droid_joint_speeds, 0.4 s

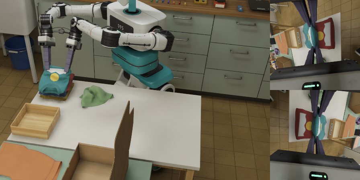R joints 78 54 -68 105 89 -72 -81, 529 -155 128, 31 44 -84, 67 52 52, 7. L joints 105 -11 -97 86 78 -99 45, 458 -74 128, 49 24 -84, -63 -57 -53, 8. Torso joints 282. Base. Camera 1249 1364 1184, -54 -60 -59, -76 65 3

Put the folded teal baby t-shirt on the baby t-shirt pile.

[-0.12, 0.14, -0.01, 0.13, -0.03, 0.10, -0.02, 0.96, -0.07, -0.10, -0.05, 0.00, -0.04, 0.01, 0.11, 0.95, 0.000, 0.000, 0.000, 0.000]
